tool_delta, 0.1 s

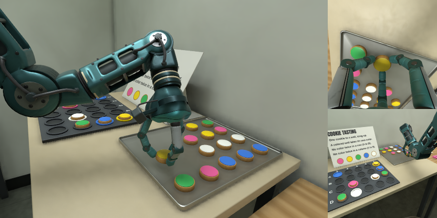R 17 249 396, 0 100 0, -38 0 92, 40, tips 0 -28 152, 24 14 152, -25 14 152. Base. Camera 296, 2 33 94, 100 -5 0

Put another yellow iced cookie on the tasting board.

R505506496500500496485t500508497i490494496m510495496 B500500500
